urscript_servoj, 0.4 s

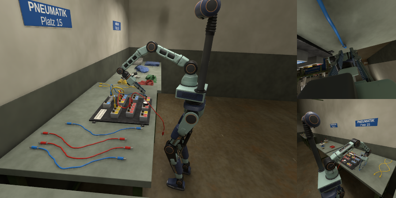R joints -6 62 7 72 -11 95 -2, 434 40 927, -70 -24 -67, 32 -95 0, 28. Torso joints 416. Base. Camera -160 1370 1445, 35 -86 -38, -92 -39 4
servoj([-0.1076, 1.0838, 0.1193, 1.2507, -0.1940, 1.6544, -0.0426])
rq_move(203)
set_torso([0.416])
set_base([0.000, 0.000, 0.0000])

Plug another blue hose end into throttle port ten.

servoj([-0.1128, 1.0906, 0.1203, 1.2890, -0.2027, 1.5905, -0.0422])
set_base([0.000, 0.000, 0.0001])
